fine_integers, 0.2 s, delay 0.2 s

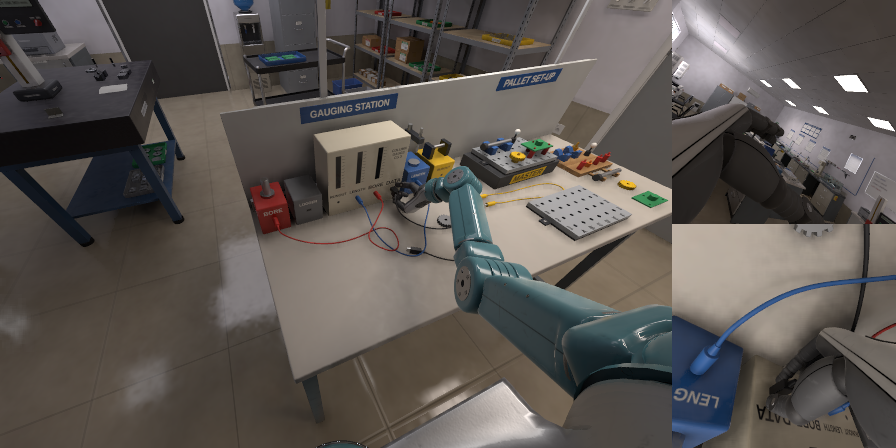R 658 -451 53, 99 11 -12, -16 40 -90, 5, tips 14 33 123, 16 63 125, 7 42 69. L 142 417 633, 99 12 -4, 10 -92 -37, 96, tips 15 12 123, 21 -106 124, 4 -106 125. Base. Head -22 45. Camera 134 -31 543, 66 -27 -71, -38 -93 0
65793,-45132,5281,-10303,14227,-7710,487,1428,3286,12344,1598,6334,12495,671,4212,6929,14187,41683,63331,-20326,2645,-19027,9600,1513,1195,12310,2122,-10563,12425,409,-10616,12531,0,0,0,-3882,7840

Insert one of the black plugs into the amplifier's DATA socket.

65789,-45217,5271,-10290,14241,-7723,1753,1728,2286,12444,1452,6681,12592,611,4456,7775,14232,41679,63324,-20329,2646,-19023,9600,1512,1192,12311,2122,-10561,12426,409,-10614,12531,10,0,2,-3879,7840
